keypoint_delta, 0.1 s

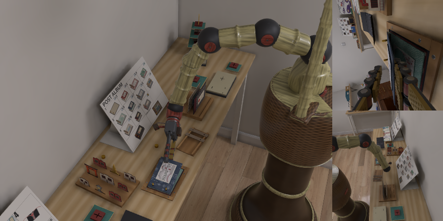R -14 1382 1180, -15 34 -93, 15 94 32, 22. Base. Camera 1447, -1 67 74, 100 1 0

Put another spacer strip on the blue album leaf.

R505493498491526509493522517 B500500500
